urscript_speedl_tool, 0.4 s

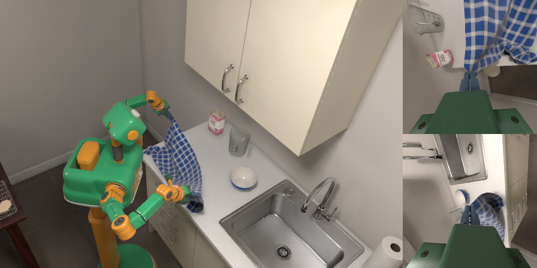R 69 1325 976, 59 67 45, -70 70 -13, 1. L -77 1365 1529, 44 85 29, -76 52 -38, 2. Camera 1597, 5 69 72, 100 -7 0

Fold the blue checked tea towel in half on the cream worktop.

speedl(in_tool([-0.054, -0.069, -0.106, 0.12, -0.10, -0.38]), a=5) # right
rq_move(255) # right
speedl(in_tool([-0.080, -0.008, -0.190, 0.65, 0.03, 0.11]), a=5) # left
rq_move(255) # left
